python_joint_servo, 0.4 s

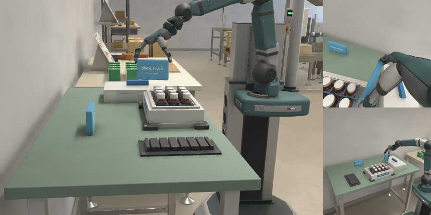R joints 74 3 106 29 33, 239 -511 195, 36 -6 -93, -17 -99 0, 96, tips 16 -25 117, 21 113 120, 4 112 123. Torso joints 492. Base. Camera 1715 -521 393, -97 3 -26, 3 100 2
arm.servo_j([1.291, 0.044, 1.855, 0.513, 0.572])
arm.gripper.move(0.096)
arm.move_thumb(0.016, -0.025, 0.117)
arm.move_index(0.021, 0.113, 0.120)
arm.move_middle(0.004, 0.112, 0.123)
torso.move(0.492)
base.move(0.000, 0.000, 0.000)

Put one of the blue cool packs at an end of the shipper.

arm.servo_j([1.289, 0.044, 1.853, 0.516, 0.574])
arm.move_thumb(0.012, -0.009, 0.122)
arm.move_index(0.021, 0.086, 0.126)
arm.move_middle(0.004, 0.091, 0.126)
base.move(-0.069, -0.006, 0.179)
